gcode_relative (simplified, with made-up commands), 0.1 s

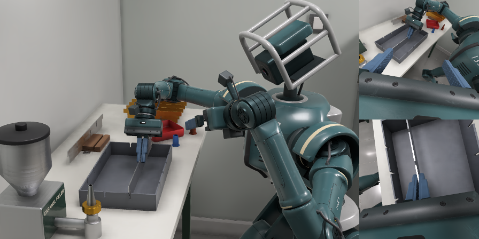R 419 -182 75, 27 47 -84, 87 -49 0, 2. L 350 146 294, 1 -90 -45, -100 1 -5, 110. Base. Camera 865 1154 713, -37 -86 -34, -92 39 1

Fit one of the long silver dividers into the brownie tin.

T1 G91 G1 X-0.2 Y0.2 Z-3.1 A0.0 B0.0 C0.0 S0.0
